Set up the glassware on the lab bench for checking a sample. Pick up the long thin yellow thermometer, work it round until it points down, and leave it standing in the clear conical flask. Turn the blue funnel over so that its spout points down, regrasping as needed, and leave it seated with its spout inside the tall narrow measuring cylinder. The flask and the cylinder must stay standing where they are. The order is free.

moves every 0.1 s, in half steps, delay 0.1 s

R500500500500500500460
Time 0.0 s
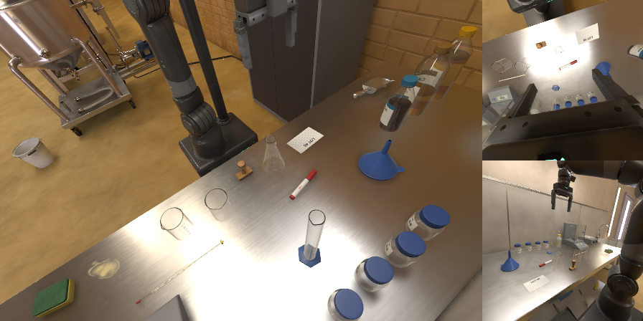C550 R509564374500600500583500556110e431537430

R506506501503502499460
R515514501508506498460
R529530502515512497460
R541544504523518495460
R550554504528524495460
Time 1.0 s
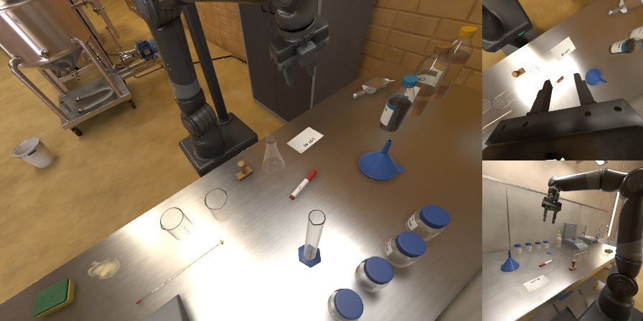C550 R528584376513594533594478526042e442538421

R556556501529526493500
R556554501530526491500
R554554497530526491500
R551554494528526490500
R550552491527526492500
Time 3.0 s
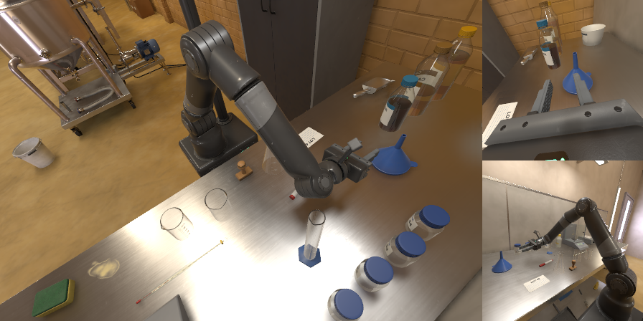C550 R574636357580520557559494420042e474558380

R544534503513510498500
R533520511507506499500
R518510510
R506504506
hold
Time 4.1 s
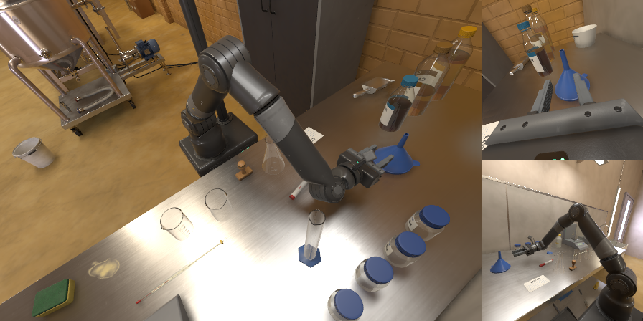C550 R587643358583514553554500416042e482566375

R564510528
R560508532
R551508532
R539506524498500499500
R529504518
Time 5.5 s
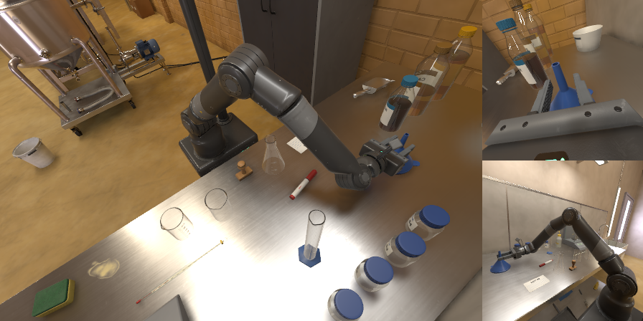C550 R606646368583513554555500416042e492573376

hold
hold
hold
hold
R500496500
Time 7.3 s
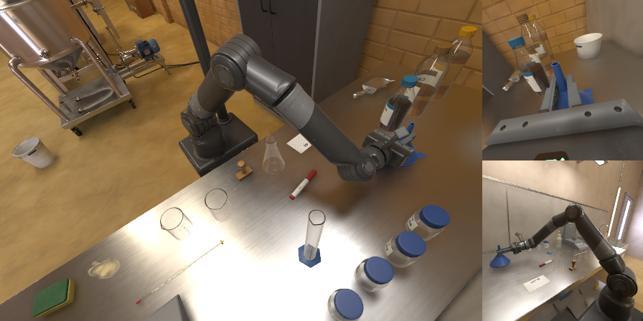C550 R605636368583514554555499416018e489568379

R465476481473498520500
R458470477471498520500
R455470473470500522500
R457470474469498524500
R457470474469498524500
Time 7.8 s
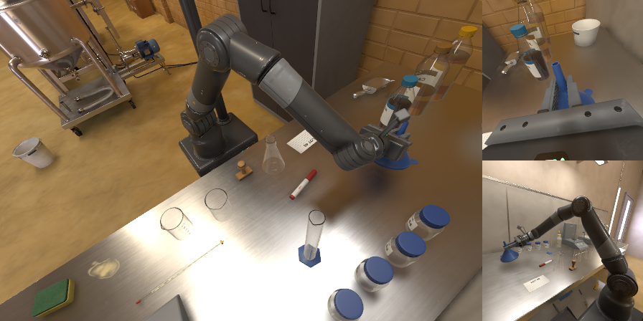C550 R596630363578539549557490418018e482558388

R454470475469498524500
R454468472469498524500
R455468473469498524500
R455470473469498524500
R455470473469498524500
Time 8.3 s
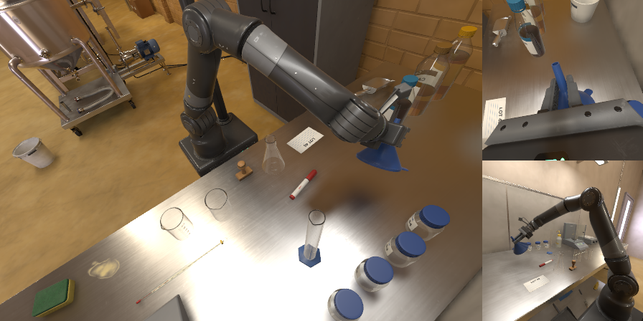C550 R584622356566567535561480424018e474550398

R456470472469498524500
R456470472470500522500
R458470473470500522500
R458472473469498524500
R461474472469498524500
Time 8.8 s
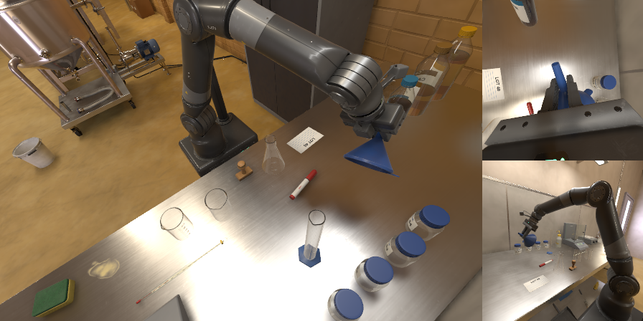C550 R572614348549586513567472431018e469546406

R462474470469500524500
R463476471469500524500
R463478471469500524500
R466478470467498523500
R467480468467500523500
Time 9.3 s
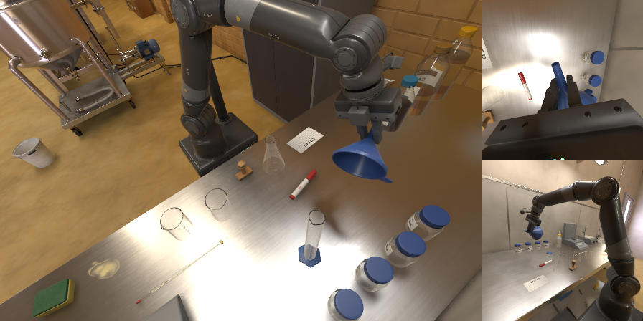C550 R562608340530595487574469440018e467544411

R469480469470500522500
R469480469470500522500
R469480469467500523500
R469480469467500523500
R468480467469500524500
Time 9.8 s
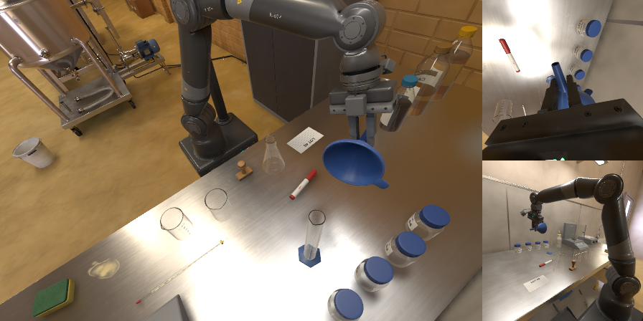C550 R553602332510591460580468449018e467543415

R468480467470500522500
R469478465468500521500
R469478465467500523500
R469478465467502523500
R469478465469502524500
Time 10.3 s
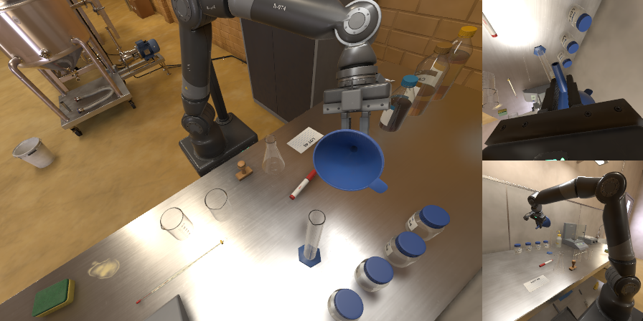C550 R545597323493576435586472458018e467543418

R468476462469502524500
R468476462469502524500
R468476462470500522500
R469476460468500521500
R467476460467502523500
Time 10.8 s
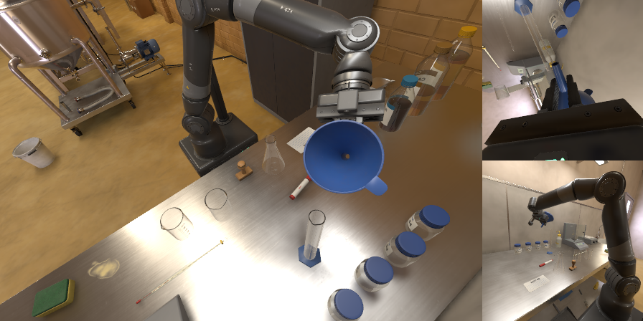C550 R537591313479552417591480464018e469544420

R469478460469502524500
R466478459469502524500e521508507
R466480459469502524500
R469482460469502524500
R467488457470502522500
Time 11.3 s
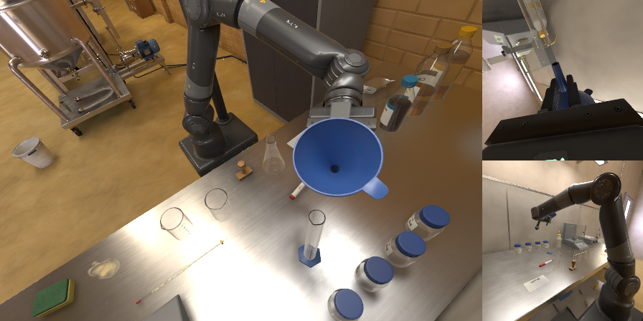C550 R528585302470520407594490467018e474546421

R467496460470502522500
R472512464473502520500
R479526472480500516500
R486530483488500509500
R494526494
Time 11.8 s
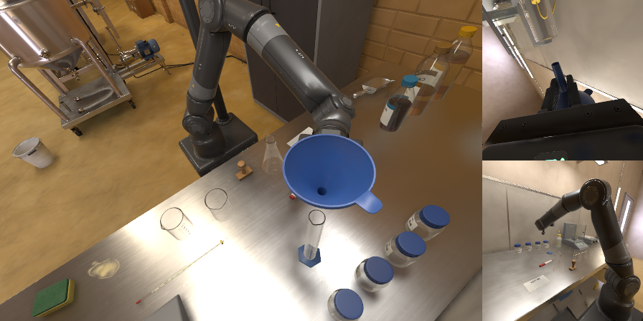C550 R520586292467491406594499467018e483550419

R498514499
R500506500500500500500
hold
hold
R504506502497500501500
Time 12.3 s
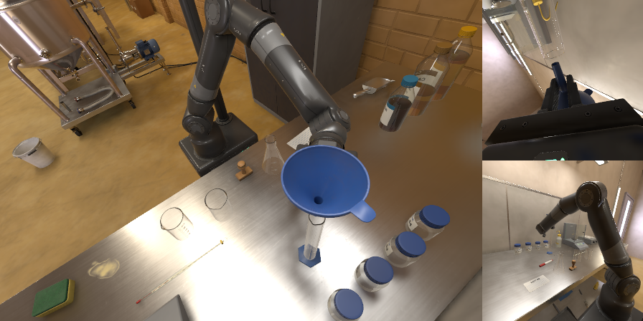C550 R520590291467488406594500467018e486552418

R506514501
R506524501
R502528501
R500532500
R500530500
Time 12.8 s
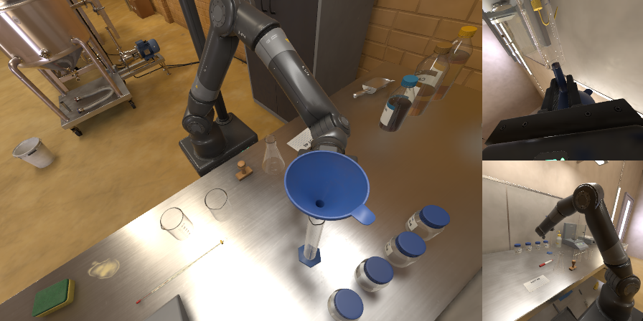C550 R521595291467487406594500467018e489554418

R500522500
R500514500
R498506499
hold
hold
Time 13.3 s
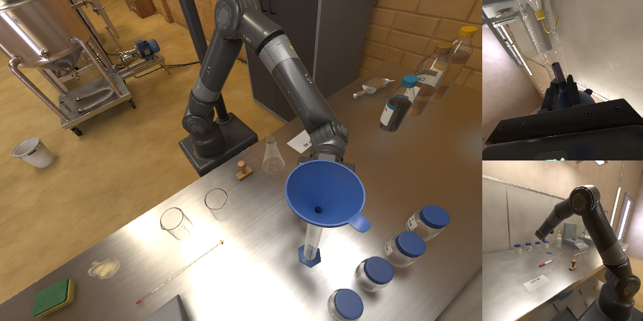C550 R521600291467487406594500467018e492556417

R500500500
R500500500498502499540
R500500500498502499540
R500500500499500502540
R500498500500500500540
R500498500500500500540
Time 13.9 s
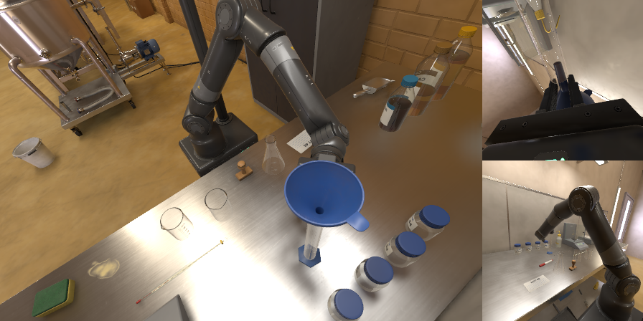C550 R521600291467486407594500466027e492556417

R500498500500500500540
R500500500500500500540
R500500500500500500536
hold
hold
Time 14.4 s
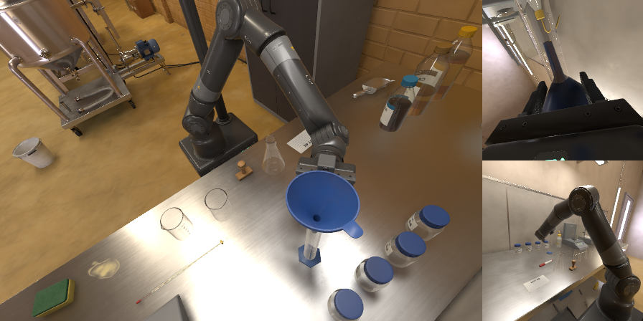C550 R521600291467486407594500466070e492556417

hold
hold
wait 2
R505502516
R512504536
R517512564503500499500
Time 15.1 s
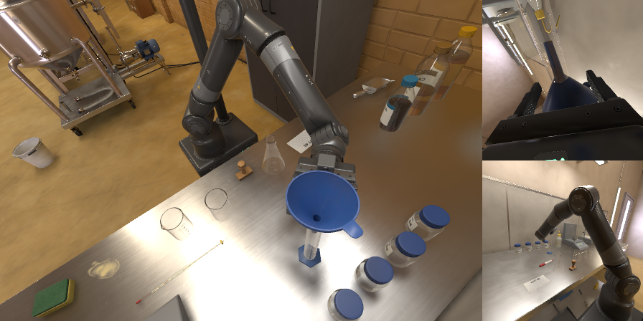C550 R521600292467486407594500466090e492556418

R514520583506502497500
R495534584515506494500
R468546571524512490500
R445550552530514487500
R434550533531516485500
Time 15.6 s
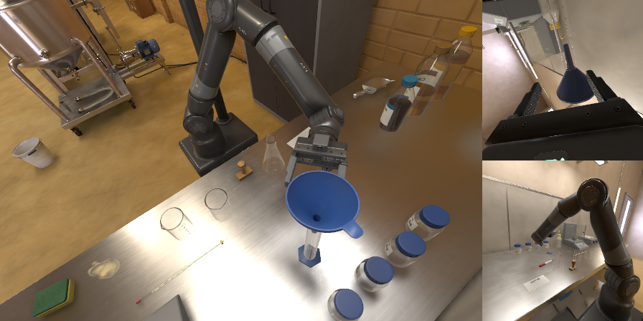C550 R521607311463497407593499463090e485551424

R425548516533516486500
R420546504534516484500
R412542491532516483500
R407540479531518485500
R404536471531518485500
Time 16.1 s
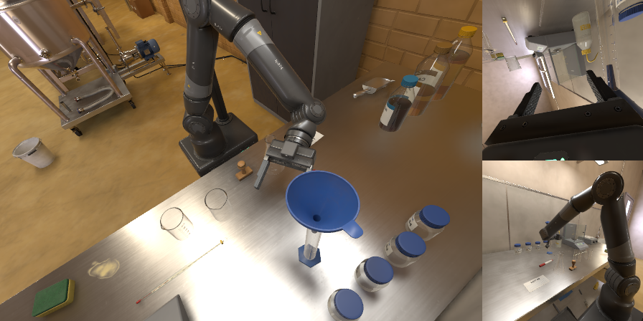C550 R501620315452529417587500450090e471544422

R404534466529518484500
R408534464528518481500
R413536464527518480500
R421536469525518479500
R429536475525518479500
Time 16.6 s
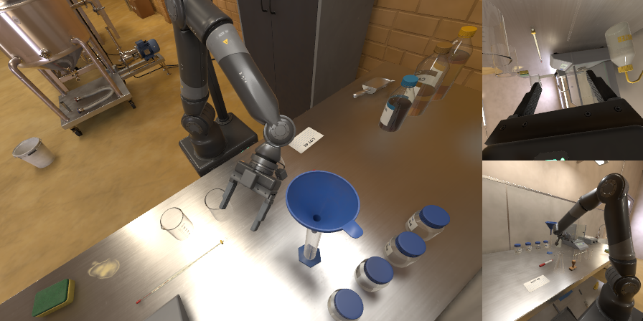C550 R476629306447556436578502437090e462542415

R434538480526518478500
R439540483524518477500
R442544485524520477500
R443548487523520478500
R442558489523520478500
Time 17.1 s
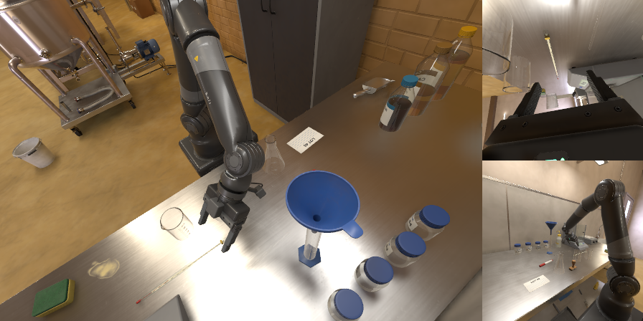C550 R459640300452578461566503425090e461543406

R446564491521518477500
R456566492517514482500
R469562494511510488500
R484548496507506492500
R490530497
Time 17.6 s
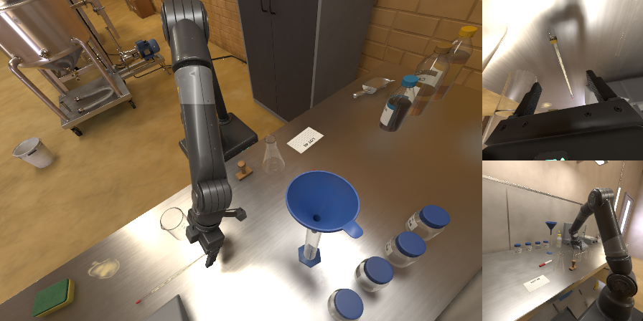C550 R447657298462591481555506417090e463548392

R497514501
hold
R500500500
hold
R500500500500500500460
R500504500500500500460
R501508498500500500460
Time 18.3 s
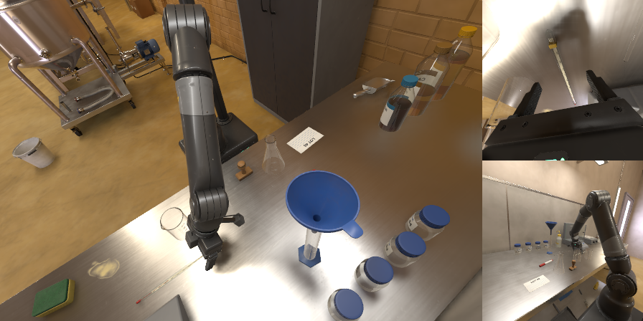C550 R445661298463591483555506416090e463549390

R499510497
R499510497
R498512499500500500460
R500512500500500500460
R498512499500500500467
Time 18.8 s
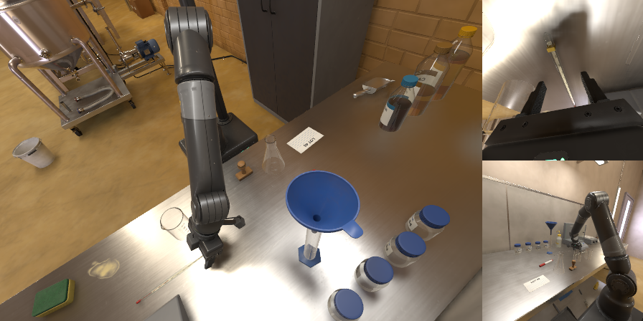C550 R445664297463591483554506416065e464550388

R498510499
R498508499
R500508500
R500500500
hold
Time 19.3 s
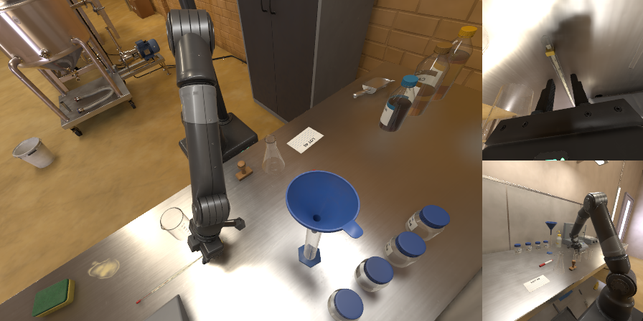C550 R445666297463591483554506416032e465551387

hold
hold
hold
hold
R500500500500500500476
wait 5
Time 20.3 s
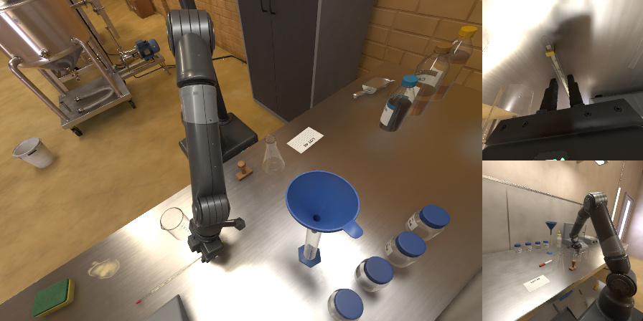C550 R445666297463591483555506416016e465551387

hold
R500498500500500500497
hold
R500488500
R500474500
R500458500
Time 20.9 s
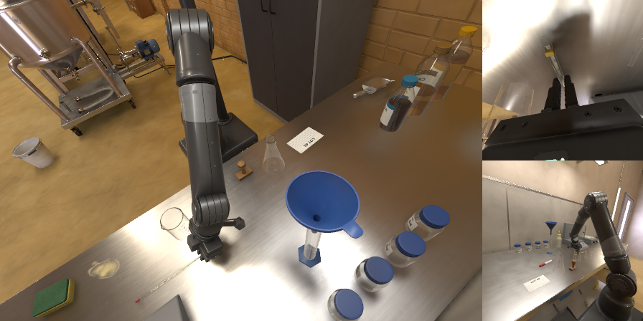C550 R445664297463591483554506416010e465551387

R500450500
R500460500
hold
hold
hold
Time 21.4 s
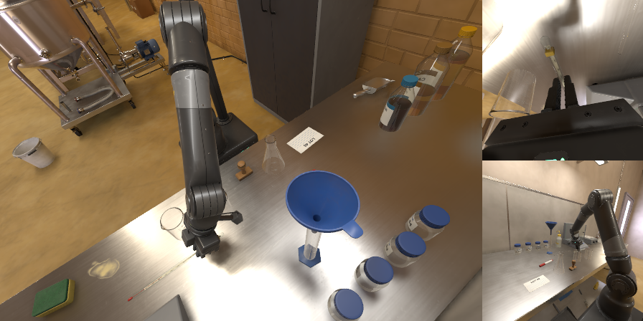C550 R445656297463591483555506416010e462548391

R510484507503500495500
R522468514507500488500
R537444525511502479500
R551428532517502473500
R561414538520502468500
R563412539519502465500
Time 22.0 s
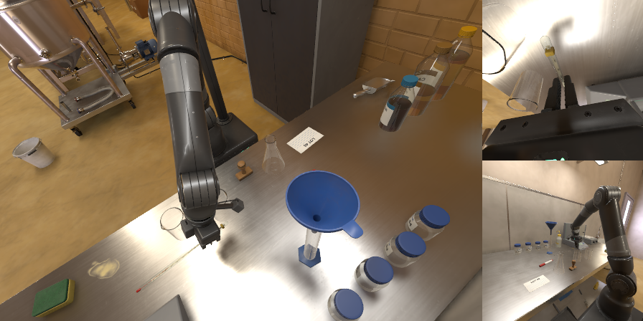C550 R452645302476597490555505416010e455544397

R565410540519502465500
R564408542521502466500
R566408543522502464500
R563408543522502464500
R563408548520500463500
